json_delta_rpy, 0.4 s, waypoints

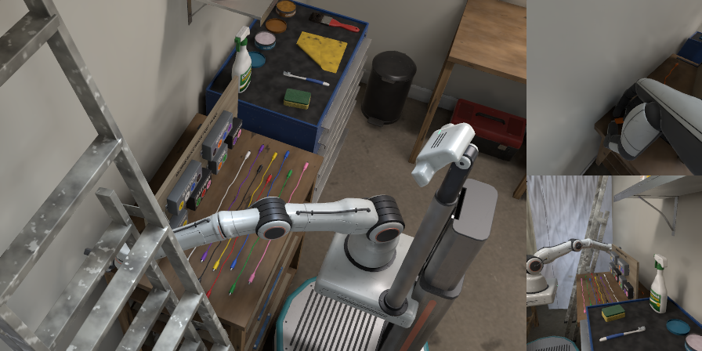R 842 353 -4, 33 20 -92, 41 -91 -5, 5, tips 25 47 153, 26 84 154, 9 61 97, -14 57 87, -30 57 79. Base. Camera 77 1104 1737, 20 -58 -79, -92 -38 5

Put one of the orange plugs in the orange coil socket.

{"arm": {"position": {"x": 0.2, "y": -0.1, "z": -0.7}, "grip": 0.09, "thumb": {"thumb_x": -0.5, "thumb_y": -3.2, "thumb_z": 1.0}, "index": {"index_x": -3.1, "index_y": 10.6, "index_z": 3.0}, "middle": {"middle_x": 0.0, "middle_y": 1.0, "middle_z": 7.0}, "ring": {"ring_x": -0.7, "ring_y": 0.3, "ring_z": 5.7}, "little": {"little_x": -0.3, "little_y": -0.5, "little_z": 3.3}}, "base": {"forward": 0.0, "left": -0.1, "turn_left": 0.0}}
